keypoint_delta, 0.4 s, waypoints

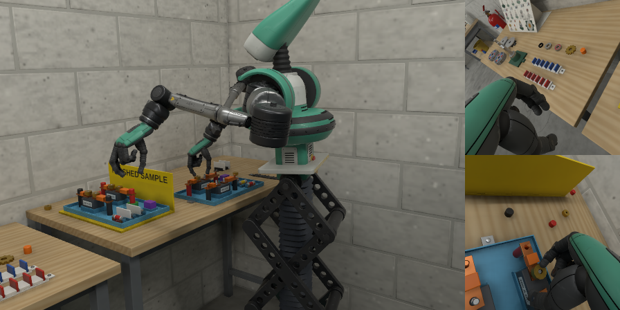R -138 410 1672, 11 99 1, -99 11 -4, 22, tips 15 21 124, 15 73 125, 6 44 74, -10 40 66, -21 39 59. L -291 279 1179, 0 100 0, 92 0 38, 36, tips 15 -21 125, 23 -72 126, 7 -72 126, -10 -40 66, -22 -39 59. Base. Camera 502, -1 20 98, 100 3 0

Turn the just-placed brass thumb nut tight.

R499508506482501459505500505t500500500i500500500m500500500r500500500l500500500 L500500500497500499505500502t500500500i500500500m500500500r500500499l500500500 B500500500
